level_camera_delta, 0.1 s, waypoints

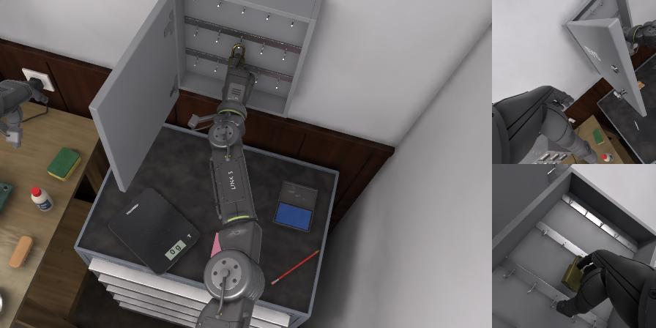R 52 923 693, 6 59 80, 18 -80 58, 39, tips 13 6 105, 13 79 105, 5 37 62, -8 34 55, -18 33 50. L -323 776 455, 0 100 0, -26 0 -97, 81, tips 13 10 103, 18 -89 104, 3 -89 105, -11 -90 102, -24 -88 86. Camera 1351, 8 89 44, 100 -9 0

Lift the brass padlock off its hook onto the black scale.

R500503501500500500484t501513499i502480500m500500498r500500500l500500500 L500500500500500500500
